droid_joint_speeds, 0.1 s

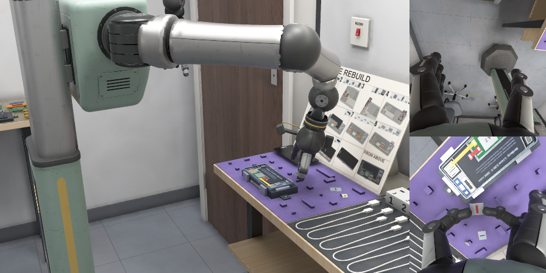R joints 89 44 -109 91 -70 13 81, 505 -238 45, -17 18 -97, 57 82 5, 18, tips 0 -20 129, 23 93 136, 0 16 131, -23 93 138. L joints 149 67 -137 133 -84 21 -122, 380 349 255, 0 0 -100, 0 -100 0, 126, tips 0 76 145, 23 -74 147, 0 -74 147, -23 -74 147. Torso joints 706. Base. Camera -225 -1324 632, 36 87 -34, 92 -40 -4

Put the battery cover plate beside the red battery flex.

[0.15, -0.24, -0.17, 0.21, -0.15, -0.16, -1.04, 0.98, 0.000, 0.000, 0.000, 0.000, 0.000, 0.000, 0.000, 0.000, 0.000, 0.000, 0.000, 0.000, 0.00, 0.00, 0.00, 0.00, 0.00, 0.00, 0.01, 0.00, 0.000, 0.000, 0.000, 0.000, 0.000, 0.000, 0.000, 0.000, 0.000, 0.000, 0.000, 0.000, 0.001, 0.000, 0.000, 0.00]
